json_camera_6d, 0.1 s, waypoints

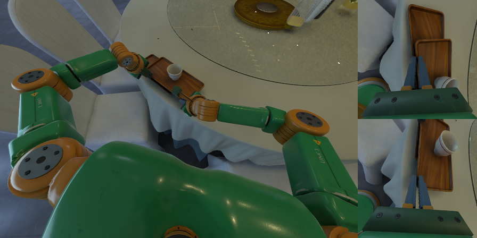R 17 -84 527, -26 -27 93, 63 -78 -5, 5. L -145 -217 588, 13 -10 99, 59 -79 -16, 5. Camera 488, 0 -43 -90
{"right": {"position": [0.017, -0.084, 0.527], "rotation": [-0.734, -0.570, -0.369, 0.627, -0.777, -0.048], "gripper": 0.005}, "left": {"position": [-0.145, -0.217, 0.588], "rotation": [-0.795, -0.606, 0.043, 0.593, -0.790, -0.156], "gripper": 0.005}}

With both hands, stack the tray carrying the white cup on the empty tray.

{"right": {"position": [0.003, -0.098, 0.533], "rotation": [-0.727, -0.567, -0.387, 0.631, -0.774, -0.051], "gripper": 0.000}, "left": {"position": [-0.165, -0.236, 0.597], "rotation": [-0.798, -0.602, 0.045, 0.589, -0.793, -0.158], "gripper": 0.000}}
